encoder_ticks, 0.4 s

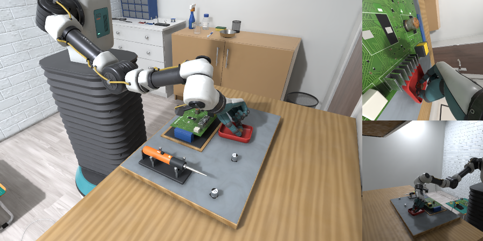R joints 62 8 55 45 -78 -104, 741 -199 42, 61 -1 -79, 1 100 0, 7, tips 15 29 125, 16 58 126, 6 44 72, -10 40 64, -21 39 58. Torso joints 250. Base. Camera 793 -788 475, -33 75 -58, 92 39 -1
2749,2136,2673,2562,1160,865,7,15,29,125,16,58,126,6,44,72,-10,40,64,-21,39,58,250,0,0,2048

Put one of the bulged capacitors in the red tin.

2749,2136,2672,2563,1160,865,13,15,27,124,15,66,126,6,44,73,-10,40,64,-21,39,58,250,0,0,2048
